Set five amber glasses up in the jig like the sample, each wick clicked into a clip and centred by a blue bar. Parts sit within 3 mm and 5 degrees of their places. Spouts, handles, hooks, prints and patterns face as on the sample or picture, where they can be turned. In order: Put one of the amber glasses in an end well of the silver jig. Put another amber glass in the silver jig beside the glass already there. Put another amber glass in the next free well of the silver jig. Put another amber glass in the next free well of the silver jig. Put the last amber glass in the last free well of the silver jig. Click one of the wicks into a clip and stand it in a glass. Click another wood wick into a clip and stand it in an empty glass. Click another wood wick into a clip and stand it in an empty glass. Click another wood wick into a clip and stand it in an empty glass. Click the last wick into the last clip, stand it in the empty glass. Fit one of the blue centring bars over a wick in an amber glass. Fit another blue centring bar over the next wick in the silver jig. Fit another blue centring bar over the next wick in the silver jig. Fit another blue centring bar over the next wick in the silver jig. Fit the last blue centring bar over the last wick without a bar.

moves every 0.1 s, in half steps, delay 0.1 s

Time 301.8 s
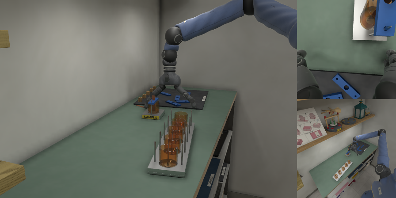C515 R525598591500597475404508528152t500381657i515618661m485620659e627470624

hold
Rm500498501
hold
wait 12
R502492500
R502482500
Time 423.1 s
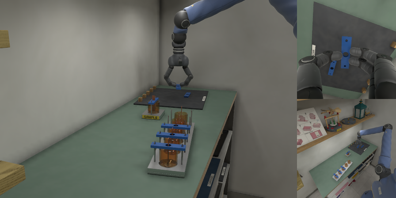C515 R538577631500600501400500500017t500477659i515517660m485517660e639443612

R493470393498464500500
R492480390498466500500
R492490387498466500500
R492496388498466500500
R492498388498466500500
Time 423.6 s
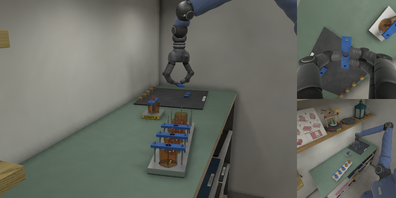C515 R535570602499600501405500467017t500477659i515517660m485517660e638437608

R494498389498468500500
R494498389498468500500e457500491
R492498387498466500500
R492498387498466500500
R492498388498466500500
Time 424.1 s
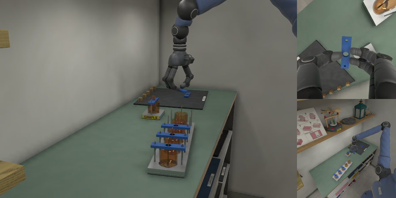C515 R533570572500600501420500440017t500477659i515517660m485517660e628436605

R494496389498466500500
R494496391498468500500
R492496388498466500500e432508479
R492498387498466500500e429504472
R494498389500468500500e427502468
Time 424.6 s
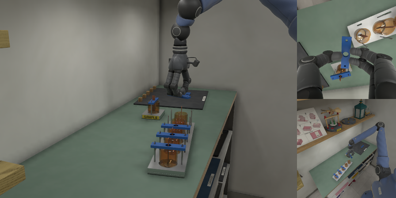C515 R530570542500600501443501418017t500477659i515517660m485517660e611437601

R494496389498468502500e430500462
R493496393498468500500
R494498403498470500500
R495502419498474500500
R494508439498480502500
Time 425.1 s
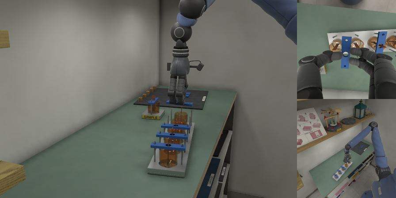C515 R528571513500600501469501405017t500477659i515517660m485517660e592434587

R497512468
R501512488
R502506498498500500500
R502500500498500500500
hold
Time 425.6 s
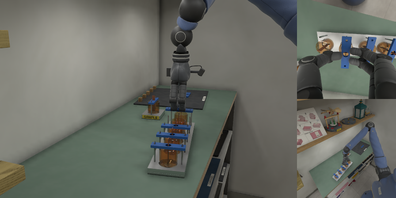C515 R527574505500600501478501402017t500477659i515517660m485517660e585434582

hold
R502498498
Ri500496498m500497499
hold
hold
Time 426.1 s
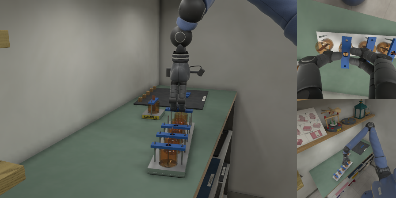C515 R527574505500600500478500402017t500477659i515517660m485517660e585435583

hold
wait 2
R502500500
R502506502500498500500
R502508500
R502508500
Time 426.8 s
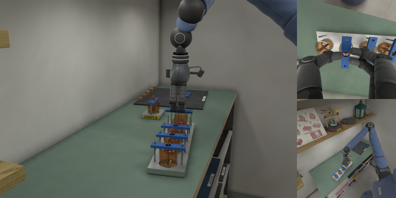C515 R527575505500600500479500402017t500477659i515517660m485517660e584435583

hold
hold
hold
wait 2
R502502498
R502508498
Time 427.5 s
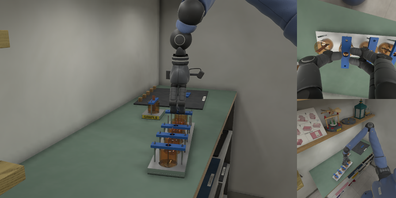C515 R527576505500600500479500402017t500477659i515517660m485517660e584436583

R502512498
R502512498
R504514498
R504512500
R502512500
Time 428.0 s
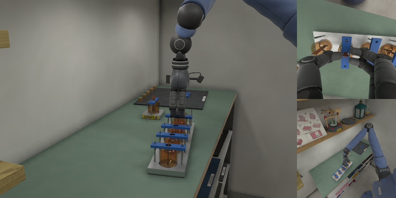C515 R527581505500600500479500402017t500477659i515517660m485517660e581438583

R502508498
R502504498
hold
hold
hold
hold
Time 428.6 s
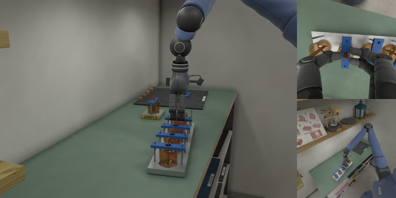C515 R527583505500600500479500402017t500478659i515517660m485517660e580439583

Rt500503498i500498499m500498499
Rt500499500i500499500m500499500
Rt500498500i500502500m500502500
Rt500497500i500503500m500503500
Rt500493500i500509500m500509500
Rt500496500
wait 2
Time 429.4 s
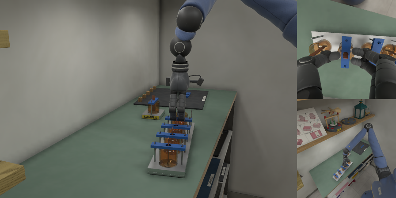C515 R527582505500600500479500402030t500472659i515524660m485524660e580439583

hold
hold
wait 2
R502486500
R504472500
R506450505e530478503
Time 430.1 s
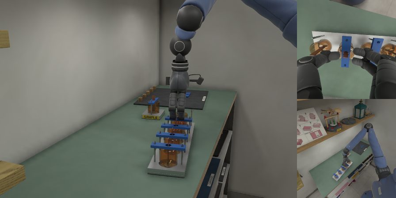C515 R527581505500600500479500402032t500472659i515526660m485526660e581439583

R506434515500498500500
R511450547500488500500e562472521
R517478582500476500500e571484536
R521492603500472500500e575500548
R522496609500472500500e579504551
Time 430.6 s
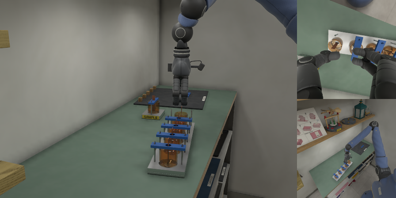C515 R530571518500600499491499400032t500472659i515526660m485526660e595432588

R522498609502472500500
R522496609504470500500
R521496607502470500500
R522496609502472500500
R522498611502472500500e560484506
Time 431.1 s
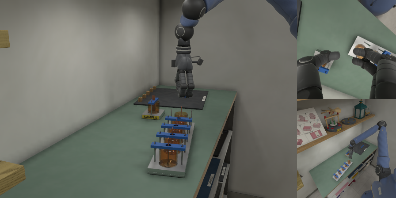C515 R535571547500600499518499402032t500472659i515526660m485526660e617432599

R522496609502472500500
R522496609502470500500
R523496607502470500500
R522496611504472500500
R520498609502472500500
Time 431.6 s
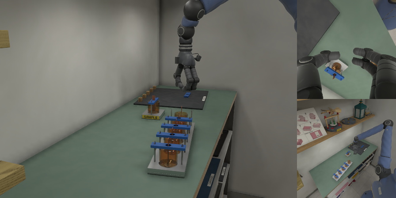C515 R540571578500600499544499410032t500472659i515526660m485526660e634428600

R521498607502472500500
R521498607502472500500
R521496607502472500500e511490491
R521496605502472500500
R521498605502470500500
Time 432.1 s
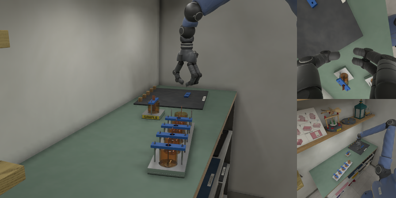C515 R546571607500600499566499425032t500472659i515526660m485526660e642425599

R522500609502470500500
R522508609502472500500
R521516607502472502500
R519526603502470502500
R519534601502470500500
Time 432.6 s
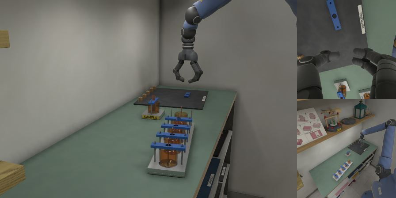C515 R551574637500600499584500445032t500472659i515526660m485526660e641425599

R518542592502472500500
R515544582502474502500
R513540568502478502500
R510532553502484500500
R509522533502488500500
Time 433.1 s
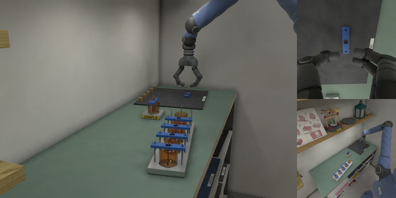C515 R555585660500600499594500467032t500472659i515526660m485526660e634432604

R506512521
R503504506502498500500
hold
hold
hold
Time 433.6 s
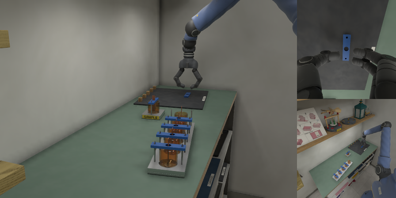C515 R556588664500600500596500471032t500472659i515526660m485526660e632435605

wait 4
R500504500
R502512500500498500500
R502524500
R502530500
R502528500
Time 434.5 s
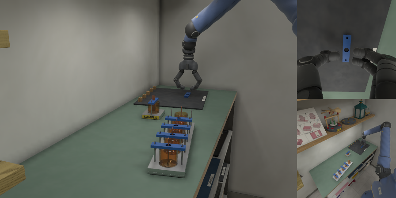C515 R556591664500600500596500472032t500472659i515526660m485526660e631436606

R504524500
R502518498
R500512498
hold
hold
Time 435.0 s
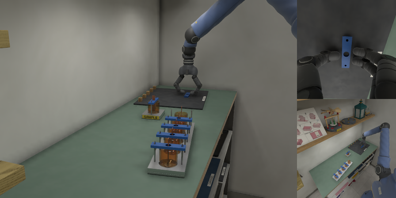C515 R556598664500600500596500472032t500472659i515526660m485526660e629440608

R502496498t500505500i500496500m500496500
Rt500512500i500489500m500489500
Rt500502499i500499499m500499499
Rt500501500i500498500m500498500
Rt500497500i500499500m500499500
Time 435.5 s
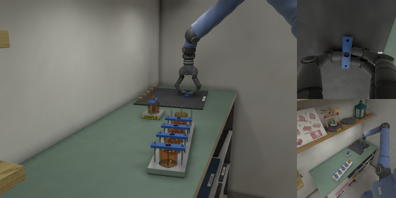C515 R556598664500600500596500472019t500479659i515520660m485520660e629440608

Rt500501499i500496499m500496499
Rt500502500i500497500m500497500
Rt500505500i500495500m500495500
hold
Rt500501499i500499499m500499499
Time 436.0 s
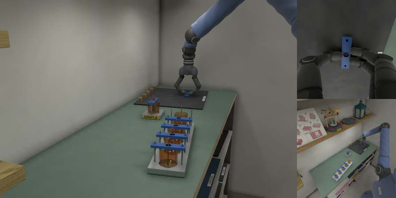C515 R556598664500600500596500472018t500478659i515518660m485518660e629440608

Rt500503498i500498498m500498498
Rt500504496i500497497m500497497
Rt500504497i500497498
Rt500505497i500496498m500495498
hold
Ri500496499
hold
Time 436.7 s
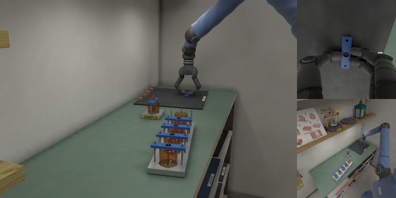C515 R556598664500600500596500472017t500478658i515518660m485518660e629440608

hold
R500490498
R500482498
R502468498
R501456494
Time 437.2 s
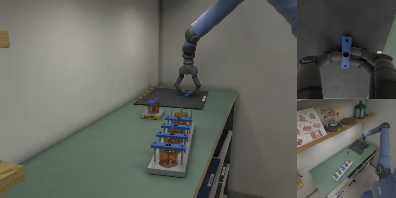C515 R556596664500600500596500472017t500478658i515518660m485518660e630439608

R498438478500508500500
R496426459500516500500
R491422435500524500500
R487430416500530500500
R484444404500534500500
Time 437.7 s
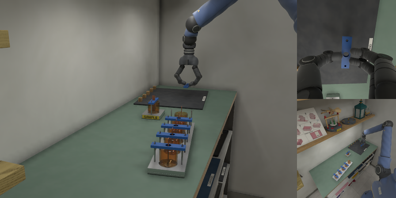C515 R555580656500600500592501462017t500478658i515518660m485518660e636429602

R483456398498534500500
R483470394498534498500
R482480389498534498500
R482490389498534500500
R482496391498534500500
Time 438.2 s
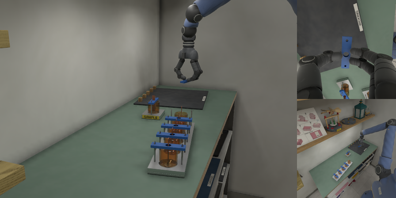C515 R550570628500600501576501435017t500478658i515518660m485518660e643423597

R484498390498532500500
R482498387498532500500
R482498387498534500500
R482498387498534500500
R484498390498532500500
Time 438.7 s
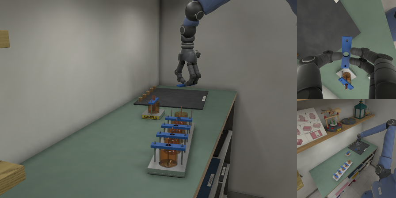C515 R545570599500600501551501414017t500478658i515518660m485518660e642425599

R482498389500532500500
R482496389500534500500
R482498387498534500500
R482498389498534500500
R484498392498532500500
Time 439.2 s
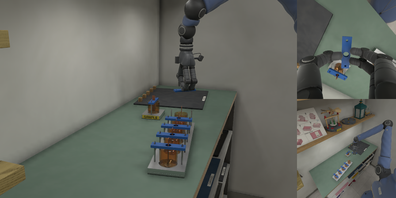C515 R539570568500600501522501403017t500478658i515518660m485518660e632429601

R482498387498534500500
R484498388498534500500
R483496396498532500500e427518488
R486498404500528502500
R488502420500524502500
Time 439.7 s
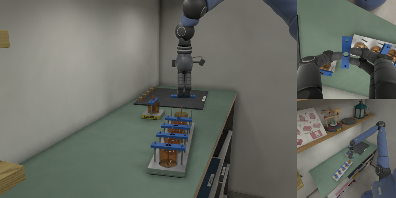C515 R534570539500600501492501400017t500478658i515518660m485518660e613434599

R491508439498520500500
R496512465
R500514486
R502508496498500502500
hold
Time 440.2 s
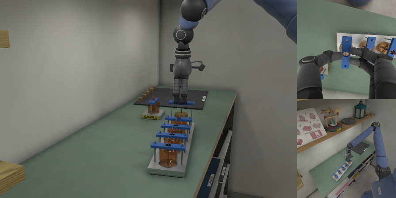C515 R532573526501600501478501403017t500478658i515518660m485518660e601437595

hold
hold
hold
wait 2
R504496500
hold
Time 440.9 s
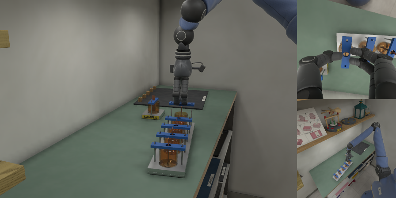C515 R532574525500600500478500403017t500478658i515518660m485518660e601438596

hold
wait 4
R500502500
R500508500500498500500
R500512500
R502510500t500505498i500495497
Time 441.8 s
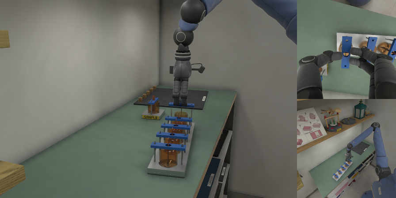C515 R531575526500600500479500402017t500478658i515518660m485518660e600438596

hold
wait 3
R502498498
hold
hold
hold
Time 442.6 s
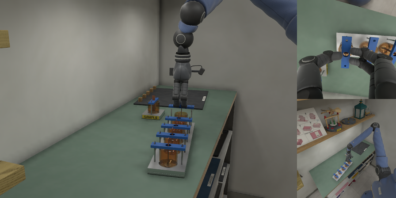C515 R531577526500600500479500402017t500478659i515518660m485518660e599439596

R502492498
R502490498
R502488500
R502488500
hold
hold
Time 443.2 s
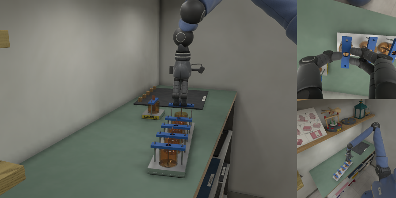C515 R531575526500600500479500402017t500478659i515518660m485518660e600438596

hold
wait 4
R502500496i500496498
R503504494
R502506496
R502504498
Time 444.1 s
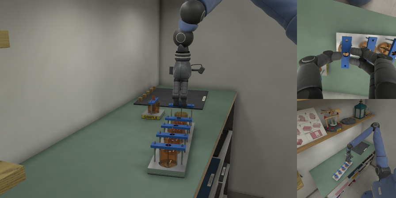C515 R531576525500600500479500402017t500478659i515518660m485518660e600439596

R502502498
hold
hold
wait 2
R504502500
R504506502
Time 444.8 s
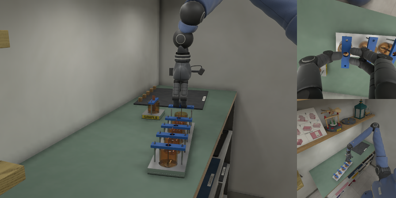C515 R531577525500600500479500402017t500478659i515518660m485518660e599439596

R504510502
R502514500
R502514498
R502514498
R502510498e492506499
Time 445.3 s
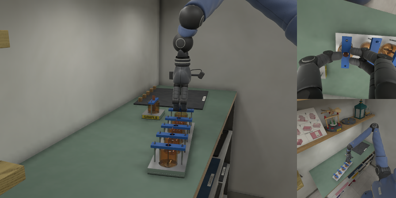C515 R531581526500600500479500402017t500478659i515518660m485518660e597442597

R502508498
hold
hold
R502498500
hold
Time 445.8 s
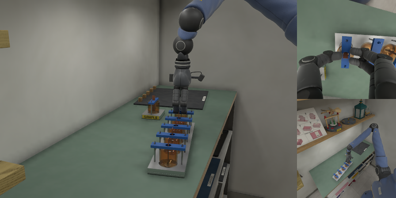C515 R531583526500600500479500402017t500478659i515518660m485518660e596442597

hold
Rt500505498i500497499m500497499
Rt500502499i500499500m500499500
Rt500499500i500501500m500501500
Rt500497500i500502500m500502500
Rt500496500i500504500m500504500
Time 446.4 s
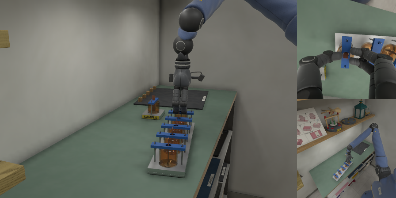C515 R531583526500600500479500402018t500478659i515518660m485518660e596442597

Rt500494500i500507500m500508500
Rt500496500i500506500
Rt500498500
Ri500502500
hold
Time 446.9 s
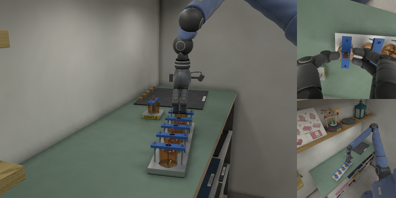C515 R531583526500600500479500402031t500472659i515525660m485525660e596442597

Ri500501500
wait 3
R502486498
R502474498t500496500i500504500m500504500
R504452498t500491503i500513507m500513507
R504432500t500487512i500516516m500516516
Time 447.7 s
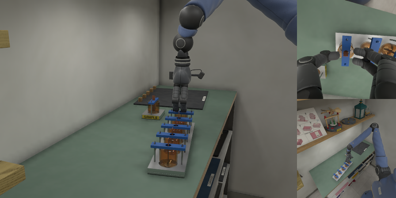C515 R531580526500600500479500402034t500471659i515527660m485527660e597441596

R503414510t500484516i500513514m500513514
R504406523t500489513
R504412541t500494506i500505504m500505504e567460497
R503424551
R505442549
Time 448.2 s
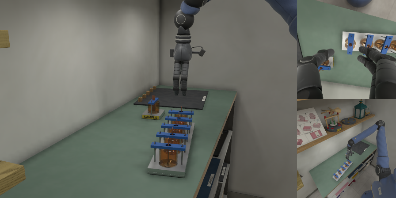C515 R532557532500600500479500402072t500452677i515547677m485547677e612430596

R504456541t500499500
R503472526t500499500
R502480514
R501490506
hold
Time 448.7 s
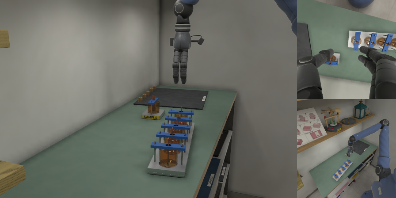C515 R532549540500600500479500402075t500451677i515548678m485548678e623426596

hold
hold
hold
hold
hold
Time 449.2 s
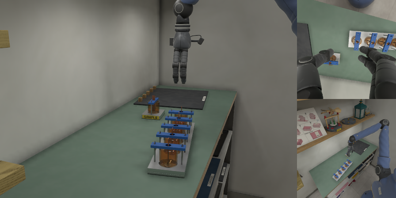C515 R532549541500600500479500402075t500451677i515548678m485548678e623426595

hold
hold
hold
hold
hold
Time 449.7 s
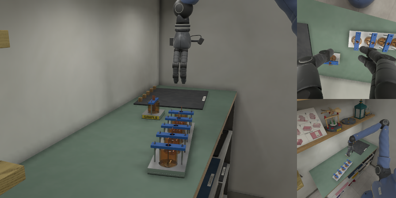C515 R532549541500600500479500402075t500451677i515548678m485548678e623426595

done
